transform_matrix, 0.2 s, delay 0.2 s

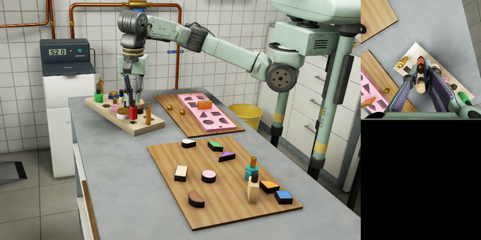R 788 7 105, 0 0 -100, 89 -45 -1, 13. Base. Camera 1038 1103 545, -32 -85 -41, -94 33 5
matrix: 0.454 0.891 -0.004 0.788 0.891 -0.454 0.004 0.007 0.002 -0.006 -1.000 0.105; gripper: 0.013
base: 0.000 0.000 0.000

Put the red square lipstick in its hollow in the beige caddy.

matrix: 0.456 0.890 -0.004 0.788 0.890 -0.456 0.001 0.006 -0.001 -0.004 -1.000 0.099; gripper: 0.006
